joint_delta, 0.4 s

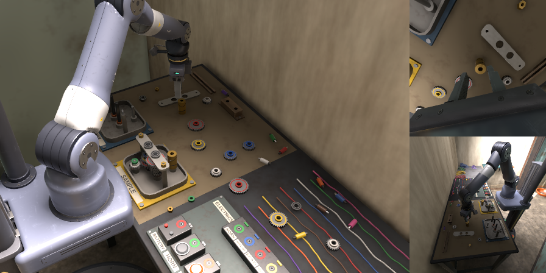R joints -33 51 71 1 58 67, 509 290 101, -1 1 -100, 56 83 0, 41. Torso joints 585. Base. Camera -48 -752 939, 40 63 -67, 85 -53 1

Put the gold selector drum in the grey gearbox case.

R505522486493490490500 B500500500
